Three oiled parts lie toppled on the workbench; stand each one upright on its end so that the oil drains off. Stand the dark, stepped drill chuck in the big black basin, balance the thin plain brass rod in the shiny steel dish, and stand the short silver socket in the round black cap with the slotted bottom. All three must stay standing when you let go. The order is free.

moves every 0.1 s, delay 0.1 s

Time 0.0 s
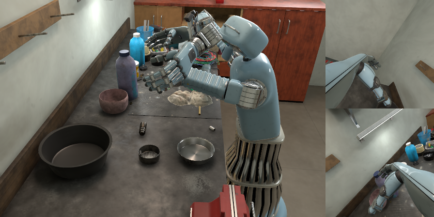C532 R496623600434534433436522574108t516523626i525655627m507655627r489656622l472656603e560617672 L494600473407535514511490599108t516477626i525345627m507345627r489344622l472344603e516637548

hold
R501497500 L501497500
R502492500e497499499 L502492500e501495497
R503485499500500501500e497495498 L503486499500500501500e503491495
R502480499e499490498 L503480499e505486495
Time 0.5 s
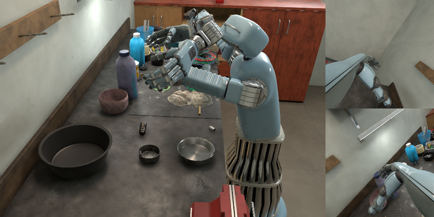C532 R497620600434533432436522573108t516523626i525655627m507655627r489656622l472656603e560617672 L494597473407535513511490599108t516477626i525345627m507345627r489344622l472344603e516636547

R501475500e500486497 L502475500e506482495
R501473500e501483497 L501473500e506479495
R501478500e503484498 L501478500e506483497
R500482500e503485499 L501482500e506485498
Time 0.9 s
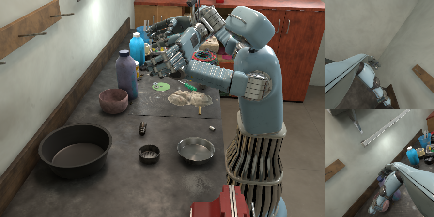C532 R497609600434533433436521573108t516523626i525655627m507655627r489656622l472656603e560611671 L495586472407534514511490599108t516477626i525345627m507345627r489344622l472344603e518627545

R500481500e504484499 L500481500e506484499
R501480500e503484499 L500481500e505485498
R501481500e503484499 L500481500e505485498
R500480500e503483499 L500480500e506484498
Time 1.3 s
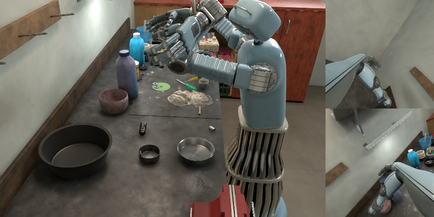C532 R497601600434533433436521574108t516523626i525655627m507655627r489656622l472656603e561604670 L495578472407534514511490599108t516477626i525345627m507345627r489344622l472344603e521621544

R500480500e503483499 L501480500e506483498
R500480500e504482499 L500480500e506483498
R500479500e503482498 L499479500e505482498
R500481500e502484498 L499481500e504484498
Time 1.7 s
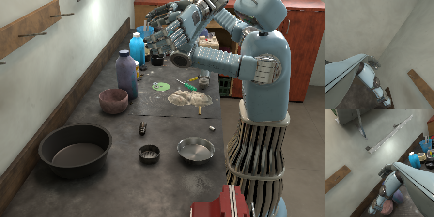C532 R497592600434533433436521573108t516523626i525655627m507655627r489656622l472656603e563596670 L495569472407534514511490599108t516477626i525345627m507345627r489344622l472344603e524613543

R499484500e502486498 L500483500e504486497
R499484500e502486499 L500484500e504487497
R500485500e502486499 L499486500e504488498
R500490500500500499500e501489500 L499490500500500499500e504492498
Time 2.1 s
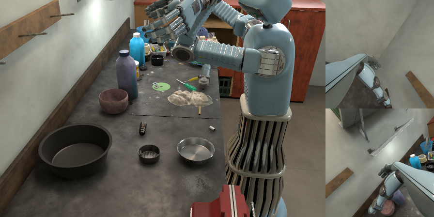C532 R497584600434533433436521573108t516523626i525655627m507655627r489656622l472656603e564589669 L494561473407534514511491599108t516477626i525345627m507345627r489344622l472344603e525607542

R499497500e499496500 L499496500e501498497
hold
L499501500
hold
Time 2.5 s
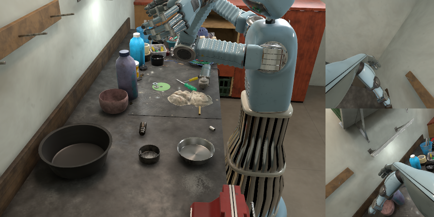C532 R496583600434534433436522573108t516523626i525655627m507655627r489656622l472656603e564587669 L494560473407535513511490599108t516477626i525345627m507345627r489344622l472344603e526605541

hold
hold
Li499500500m500506501r500501500
Li496500500m499530500r499515504l500506505
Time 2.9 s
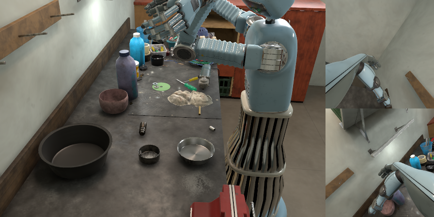C532 R496583600434534433436522573108t516523626i525655627m507655627r489656622l472656603e564587669 L494560473407535514511490599108t516477626i525345627m507345627r489344622l472344603e526605541

L501499500i493500500m499568482r499564494l503542517
Li493500500m500569464r501585465l508581500
Li497500500m500546460r502566449l508582461
Li498500500m501519474r502527463l504547447
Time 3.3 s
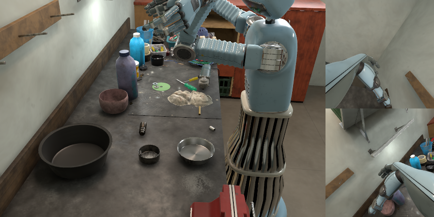C532 R496583600434534433436522573108t516523626i525655627m507655627r489656622l472656603e564587669 L494560473407535514511490599079t516477626i517345627m505419601r489423602l478412614e526605541

Lm501507489r501506485
Lt500501500m501503495r501501497l501501489
Lt500501499r501501497l502500497
Lt500500499r500501497l501500497
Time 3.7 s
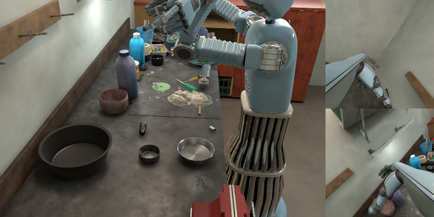C532 R496583600434534433436522573108t516523626i525655627m507655627r489656622l472656603e564587669 L494560473407535514511490599074t516478627i516345627m507430583r490437576l479440567e526605541

Lt500499500r500501497
Lr500500498l501500498
L500499501499500501500t500494500i500509500r500499498l501499498
L497498504496500504500t500491502i500512500
L493498508493501507500t500489500i500512500
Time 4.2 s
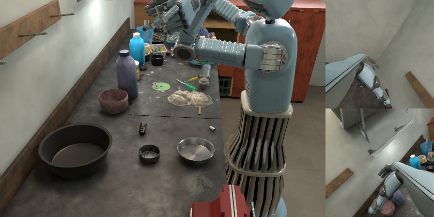C532 R496583600434534433436522573108t516523626i525655627m507655627r489656622l472656603e564587669 L494560473407535513511491599070t516475627i516347627m507431582r491437572l480440564e526606541

L490498512490501510500t500489500i500512500e501535500
R500500500 L489499515488502512500t500489500i500512500e501546491
L489500516487503513500i500512500e503551483
L490500516487503514500i500512500e506552477
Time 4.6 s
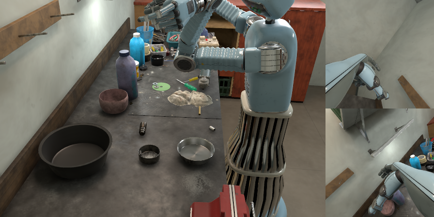C532 R496583600434534433436522573108t516523626i525655627m507655627r489656622l472656603e564587669 L489558478403523511513507599048t516462629i517365627m507431582r491437572l480439563e527620541

L491501516488503514500t500495498i500512500e509552471
L490501515488504514500t500493500i500512500e513549466
L491501512488504514500t500488500i500512500e516545462
L492501511488504514500t500488500i500511500e518541469
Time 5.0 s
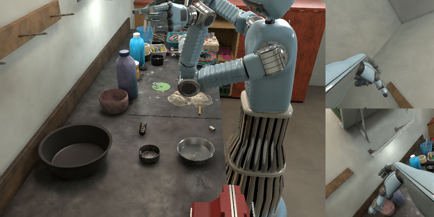C532 R496583600434534433436522573108t516523626i525655627m507655627r489656622l472656603e564587669 L485558485401505512513528595033t516455628i517380627m507430582r491437572l480439563e530642529

L493500509488504515500t500488499i500505500
L494499508488505515500t500488499i500504500
L495498507488505514500t500488499
L496497506488504514500t499489501
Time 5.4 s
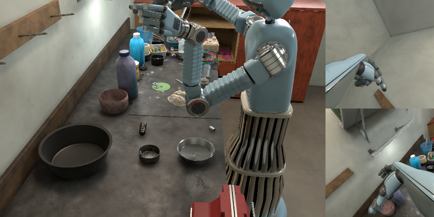C532 R496583600434534433436522573108t516523626i525655627m507655627r489656622l472656603e564587669 L482557489402489517510546588016t517443628i517390627m507430582r491437572l480439563e539657518

L498497506488505514500t499499500i500503500m500502498r500500499l500500499
L499498507487505513500t499501500i500501500m500501500r499500500l500501500
L501498507487505513500t498500501l501500500e516512474
L502499508487506512500e515509470
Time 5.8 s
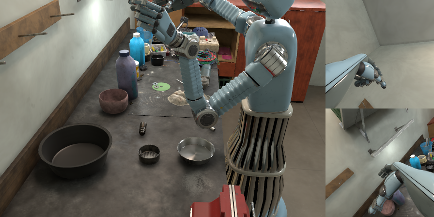C532 R496583600434534433436522573108t516523626i525655627m507655627r489656622l472656603e564587669 L480555493408472529504565576008t518436628i517392627m507431582r491437571l479439562e546665510

L503500510487506511500t498498500l501500500e514506473
L505501512487506511500t499498499m500500499e511505482
L507503514486507511500t499498499
L507505514486507511500
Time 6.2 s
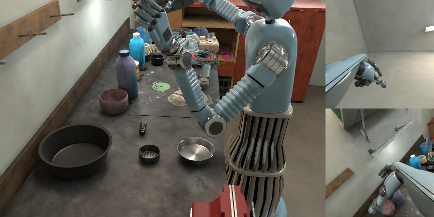C532 R496583600434534433436522573108t516523626i525655627m507655627r489656622l472656603e564587669 L482554499417464543497579561004t517432629i517392627m507431582r490437572l479439563e552668499

L509505514486507511500
L511506515486507510500
L512508516486507510500e500502508
L513511516486507511500e499502509
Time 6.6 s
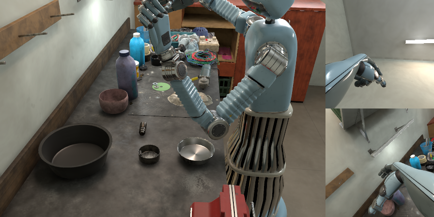C532 R496583600434534433436522573108t516523626i525655627m507655627r489656622l472656603e564587669 L486557506429463559489590543002t518431628i517392627m507431582r490437572l479439563e553670499

L513513518486507510500e500501502
L515513518486507510500e501500498
L516514518486507511500e501499496
L516516518487507511500
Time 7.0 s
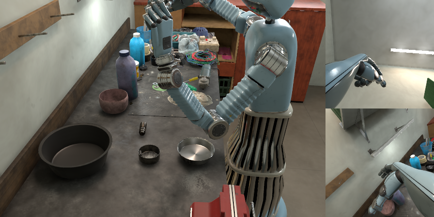C532 R496583600434534433436522573108t516523626i525655627m507655627r489656622l472656603e564587669 L493563515441467574479594525002t518431628i517392627m507431582r490437572l479439563e554671502

L517519519487507511500
L518520520486507511500
L518521519486507511500
L517522519486507511500
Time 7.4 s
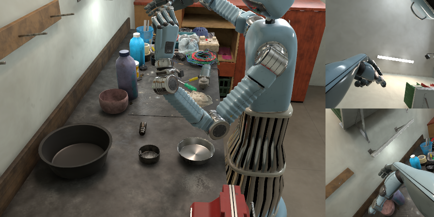C532 R496583600434534433436522573108t516523626i525655627m507655627r489656622l472656603e564587669 L501572524454474585465593509002t518431628i517392627m507431582r490437572l479439563e554671500

L517524520486508511500
L517525521487508511500e499497493
L518527521487508512500
L517528520487507512500
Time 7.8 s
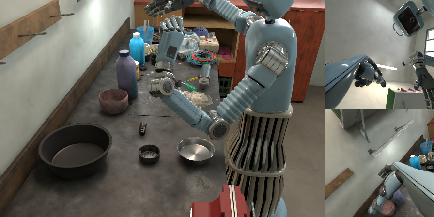C532 R496583600434534433436522573108t516523626i525655627m507655627r489656622l472656603e564587669 L509583533467486593450586495002t518431628i517392627m507431582r490437572l479439563e554670499

L516528521487508512500
L516530522487508512500
L516531522487508512500
L516532521487509511500
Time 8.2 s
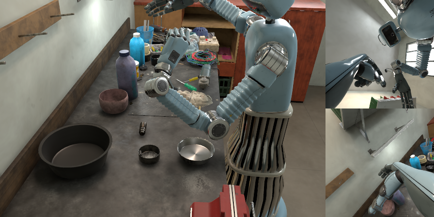C532 R496583600434534433436522574108t516523626i525655627m507655627r489656622l472656603e564587669 L517597542479499598434574487002t518431628i517392627m507431582r490437572l479439563e553670498

L515533521488509511500e497497499
L514533522488509512500e497496496
L515534522487509512500e497496496
L515536521487509511500e497498500
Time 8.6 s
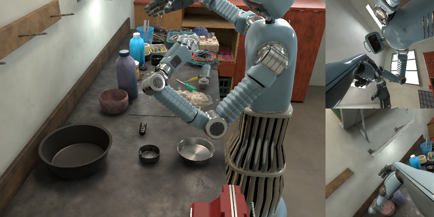C532 R496583600434534433436522574108t516523626i525655627m507655627r489656622l472656603e564587669 L524613552491514599420558485002t518431628i517392627m507431582r490437572l479439563e552669499

L515537521488510511500e497499504
L515537521488510511500e497496497
L514537521488509511500e496490486
L515538518488509511500e494486480
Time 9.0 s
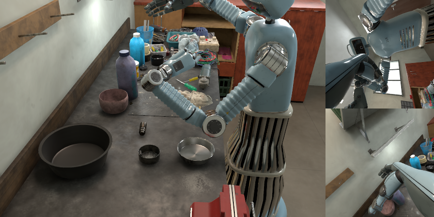C532 R496583600434534433436522574108t516523626i525655627m507655627r489656622l472656603e564587669 L531630562502531595410541488002t518431628i517392627m507431582r490437572l479439563e551668499

L514538515488510510500e492486484
L514537513488510510500e491484486
L515539511488509511500e491483487
L516542509488509511500e492485489
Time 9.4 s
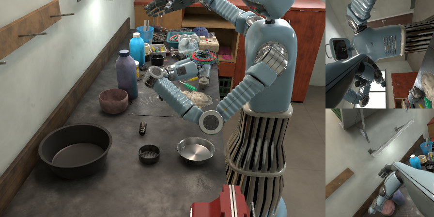C532 R496583600434534433436522574108t516523626i525655627m507655627r489656622l472656603e564587669 L538648569509548587403524497002t518431628i517392627m507431582r490437572l479439563e548662492

L516545508488509512500e492488494
L516547508489509512500e493490498
L515547507491509511500e497497503
L512546505493507509500e501505507
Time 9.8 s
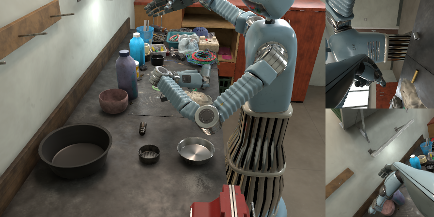C532 R496583600434534433436522574108t516523626i525655627m507655627r489656622l472656603e564587669 L545669572511564576401507508002t518430628i517392627m507431582r490437572l479439563e545657489

L509543503495504505500e505510505
L506537501
L503530500
L501522500500500501500
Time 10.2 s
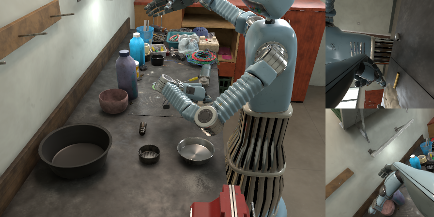C532 R496583600434534433436522573108t516523626i525655627m507655627r489656622l472656603e564587669 L549688573511571570401500515002t518430628i517392627m507431582r490437572l479439563e547661492

L500512500
hold
hold
hold
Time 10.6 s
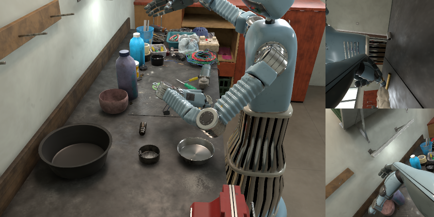C532 R496583600434534433436522573108t516523626i525655627m507655627r489656622l472656603e564587669 L549695573511571570401499516002t518430628i517392627m507431582r490437572l479439563e549663492

hold
L501504500
L502509499
L502511499
L500510499
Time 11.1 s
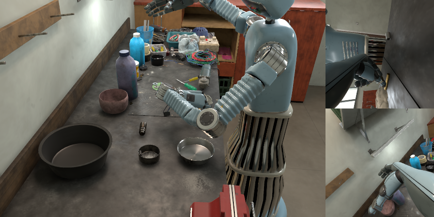C532 R496583600434534433436522573108t516523626i525655627m507655627r489656622l472656603e564587669 L549697573511571570401499516002t518430628i517392627m507431582r490437572l479439563e549664492

L500509499
L501507500
L501504500
hold
